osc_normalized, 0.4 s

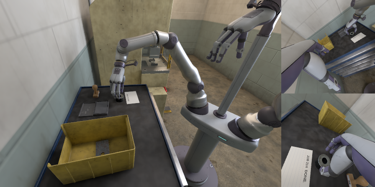R 502 -469 1009, 7 5 -100, 84 53 9, 58, tips 17 15 137, 26 89 138, 6 90 138, -11 31 88. L 316 -58 1301, 0 0 -100, -87 50 0, 106, tips 17 12 136, 28 -115 137, 6 -116 138, -18 -116 134. Camera 864 33 1437, -61 -56 -57, -70 72 4

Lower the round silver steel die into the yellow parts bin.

[-0.001, -0.003, -0.149, 0.000, 0.000, 0.000, -0.13, 0.000, 0.000, 0.000, 0.000, 0.000, 0.000, 0.000, 0.000, 0.000, 0.000, 0.000, 0.000, 0.000, 0.000, 0.000, 0.000, 0.000, 0.000, -1.00, 0.000, 0.000, 0.000, 0.000, 0.000, 0.000, 0.000, 0.000, 0.000, 0.000, 0.000, 0.000]
